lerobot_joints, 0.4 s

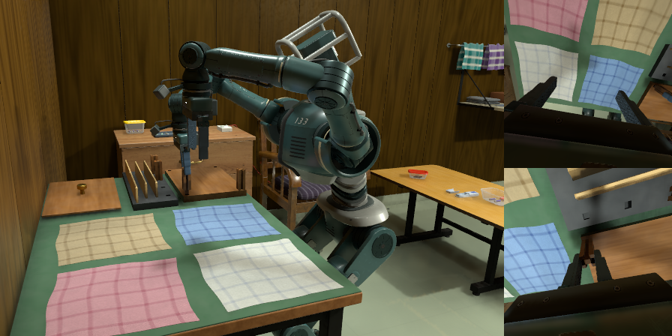R joints 122 22 -116 94 -57 78 -121, 450 -77 104, -5 1 -100, 2 -100 -1, 23. L joints 137 38 -120 80 -56 98 -145, 483 251 246, 0 0 -100, 0 -100 0, 110. Torso joints 246. Base. Camera 684 1186 458, -33 -91 -26, -94 33 2
{"right_j1.pos": 122.1, "right_j2.pos": 22.2, "right_j3.pos": -116.1, "right_j4.pos": 93.7, "right_j5.pos": -57.5, "right_j6.pos": 77.9, "right_j7.pos": -120.8, "right_grip.pos": 21, "left_j1.pos": 136.9, "left_j2.pos": 38.0, "left_j3.pos": -120.2, "left_j4.pos": 80.2, "left_j5.pos": -55.6, "left_j6.pos": 98.2, "left_j7.pos": -145.0, "left_grip.pos": 100, "t1.pos": 245.9, "forward.pos": 0.0, "left.pos": 0.0, "turn_left.pos": 0.0}

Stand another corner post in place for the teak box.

{"right_j1.pos": 121.2, "right_j2.pos": 22.2, "right_j3.pos": -116.6, "right_j4.pos": 94.3, "right_j5.pos": -58.4, "right_j6.pos": 76.7, "right_j7.pos": -120.3, "right_grip.pos": 0, "left_j1.pos": 136.9, "left_j2.pos": 38.0, "left_j3.pos": -120.2, "left_j4.pos": 80.2, "left_j5.pos": -55.6, "left_j6.pos": 98.2, "left_j7.pos": -145.0, "left_grip.pos": 100, "t1.pos": 245.9, "forward.pos": 0.0, "left.pos": 0.1, "turn_left.pos": 0.0}
